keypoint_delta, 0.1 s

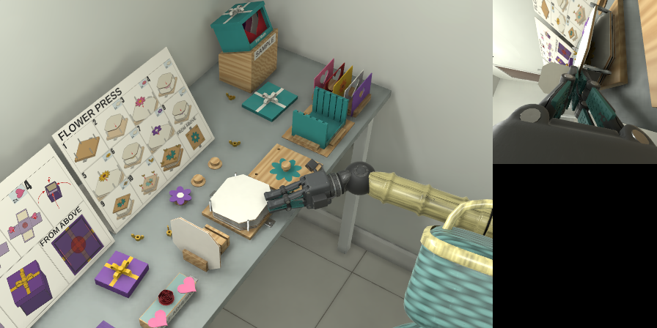R 66 1291 1115, -96 13 -23, 12 99 2, 3. Base. Camera 2143, 0 72 69, 100 0 0

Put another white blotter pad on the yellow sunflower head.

R500506500501505501500496501 B500500500
